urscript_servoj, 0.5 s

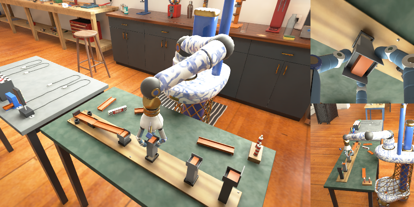R joints -57 71 -72 91 70 73 61, 559 133 913, 0 0 -100, 2 -100 0, 45, tips 0 -28 145, 29 14 146, -28 15 146. Torso joints 584. Base. Camera 1011 475 1495, -67 -48 -57, -58 81 0
servoj([-0.9893, 1.2305, -1.2644, 1.5830, 1.2243, 1.2759, 1.0640])
rq_move(174)
set_thumb([0.000, -0.028, 0.145])
set_index([0.029, 0.014, 0.146])
set_middle([-0.028, 0.015, 0.146])
set_torso([0.584])
set_base([0.000, 0.000, 0.0000])

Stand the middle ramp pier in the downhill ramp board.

servoj([-0.9838, 1.2424, -1.2543, 1.5780, 1.2279, 1.2687, 1.0723])
rq_move(201)
set_thumb([0.000, -0.022, 0.143])
set_index([0.015, 0.011, 0.142])
set_middle([-0.014, 0.010, 0.141])
